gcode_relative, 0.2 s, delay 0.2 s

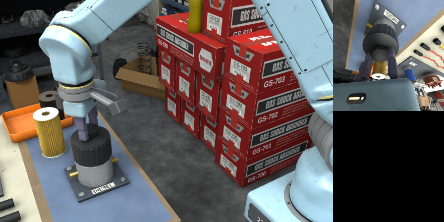R 472 -292 136, 0 0 -100, 71 71 0, 35. Base. Camera 602 270 524, -42 -74 -52, -87 50 0

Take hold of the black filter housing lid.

G91 G1 X0.9 Y-6.8 Z-0.2 A0.0 B0.0 C-23.7 S1.3
